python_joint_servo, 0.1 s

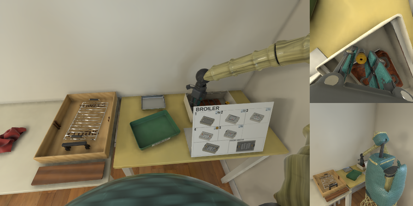R joints 117 40 31 101 108 48 1, 737 -325 79, -1 0 -100, 66 -75 -1, 33. Torso joints 775. Base. Head -4 47. Camera 130 -7 763, 68 -5 -73, -7 -100 0
arm.servo_j([2.050, 0.706, 0.533, 1.762, 1.892, 0.846, 0.014])
arm.gripper.move(0.033)
torso.move(0.775)
base.move(0.000, 0.000, 0.000)
head.move(-0.068, 0.821)

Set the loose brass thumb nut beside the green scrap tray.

arm.servo_j([2.076, 0.670, 0.481, 1.762, 1.938, 0.808, 0.465])
head.move(-0.068, 0.823)
